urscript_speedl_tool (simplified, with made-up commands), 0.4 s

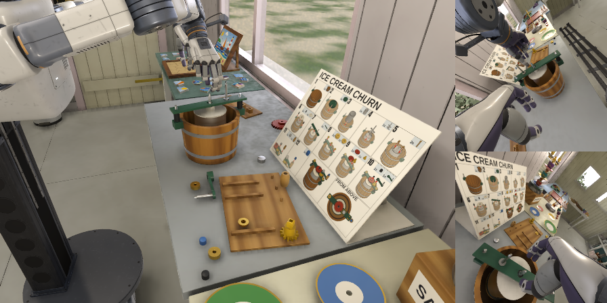R -51 330 916, 0 100 1, 43 0 -90, 44, tips 15 18 124, 23 76 126, 6 76 125, -10 40 66, -21 40 59. L -147 330 1125, 0 100 0, -61 0 79, 35, tips 15 -22 125, 24 -72 126, 6 -71 125, -10 -40 66, -21 -39 60. Base. Camera 1341, 0 53 85, 100 0 0

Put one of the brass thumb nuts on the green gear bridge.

right: speedl(in_tool([-0.045, 0.062, 0.002, 0.00, 0.00, -0.80]), a=5)
right: rq_move(139)
right: set_thumb([0.000, 0.000, 0.000])
right: set_index([0.000, 0.000, 0.000])
right: set_middle([0.000, 0.000, 0.000])
right: set_ring([0.000, 0.000, 0.000])
right: set_little([0.002, -0.001, 0.002])
left: speedl(in_tool([0.000, 0.000, 0.000, 0.00, 0.00, 0.00]), a=5)
left: rq_move(163)
left: set_thumb([0.000, 0.000, 0.000])
left: set_index([0.000, 0.000, 0.000])
left: set_middle([0.000, 0.000, 0.000])
left: set_ring([0.000, 0.000, 0.000])
left: set_little([0.000, 0.000, 0.000])
set_base([0.000, 0.000, 0.000])
